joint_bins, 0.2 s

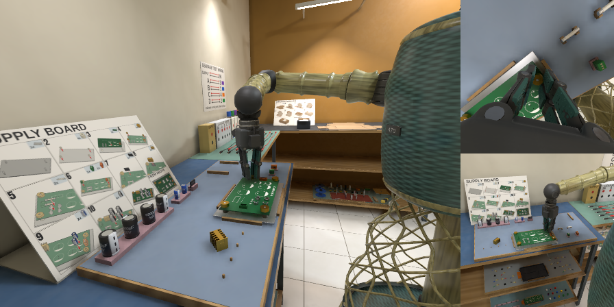R joints 100 35 77 118 -86 -80 150, 613 -31 66, 0 -1 -100, -93 -36 0, 18. Torso joints 559. Base. Camera 627 648 300, 7 -97 -24, -100 -6 -5

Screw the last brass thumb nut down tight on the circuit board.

128 128 128 128 128 128 128 20 129 128 128 128
